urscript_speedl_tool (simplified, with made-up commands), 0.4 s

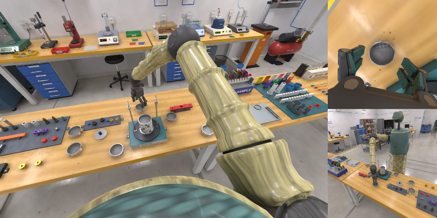R -192 708 747, 0 100 -1, 73 -1 -69, 94. Base. Head -15 46. Camera 781, 0 72 69, 100 0 0

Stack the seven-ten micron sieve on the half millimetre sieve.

speedl(in_tool([0.001, -0.002, 0.018, 0.00, 0.00, 0.00]), a=5)
rq_move(42)
set_base([0.000, 0.000, 0.000])
set_head([0.00, 0.00])
